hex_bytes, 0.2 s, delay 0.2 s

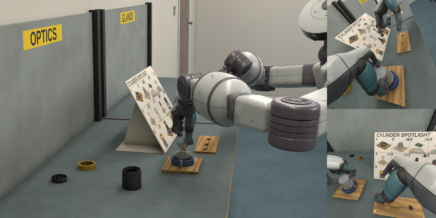R 133 456 1931, -17 84 -52, -95 -1 31, 48, tips 21 11 153, 21 104 155, 8 55 93. L 67 509 1739, -4 100 6, 33 7 -94, 27, tips 24 -26 132, 25 -91 135, 9 -56 79. Base. Camera 600, 0 22 97, 100 -1 0

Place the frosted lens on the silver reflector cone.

8008008008008008009878008008008008008008008008007FD7FE7FE800800800C3D80080C8088007F47FB800800800800800800
